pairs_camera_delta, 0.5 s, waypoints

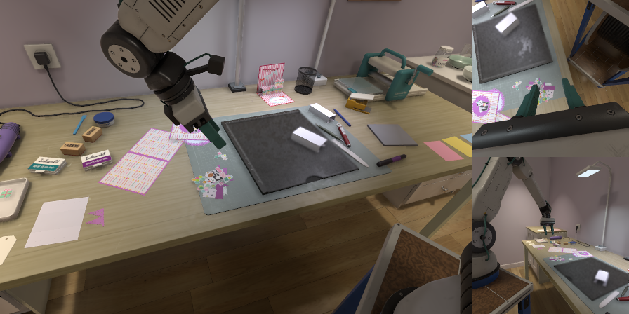R -42 -46 530, 48 57 67, 28 62 -73, 45. Camera 532, 5 -75 -66

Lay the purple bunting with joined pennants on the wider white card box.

position x=-188 y=+68 z=+7 rotation rx=-8.6 ry=-21.3 rz=+24.8
